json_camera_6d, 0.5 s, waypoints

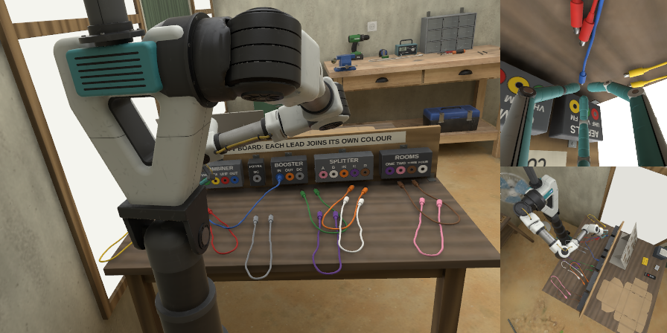R -211 77 1273, -27 61 75, -96 -7 -28, 15, tips 0 -14 199, 12 7 199, -12 7 199. Base. Camera 616, -11 -91 -40
{"arm": {"position": [-0.211, 0.077, 1.273], "rotation": [0.120, 0.792, -0.599, -0.956, -0.070, -0.285], "gripper": 0.015, "thumb": [0.000, -0.014, 0.199], "index": [0.012, 0.007, 0.199], "middle": [-0.012, 0.007, 0.199]}, "base": [0.000, 0.000, 0.000]}

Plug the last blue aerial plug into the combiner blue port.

{"arm": {"position": [-0.208, 0.109, 1.287], "rotation": [0.123, 0.790, -0.601, -0.959, -0.061, -0.277], "gripper": 0.016, "thumb": [0.000, -0.015, 0.200], "index": [0.013, 0.007, 0.199], "middle": [-0.012, 0.007, 0.199]}, "base": [0.000, 0.000, 0.000]}
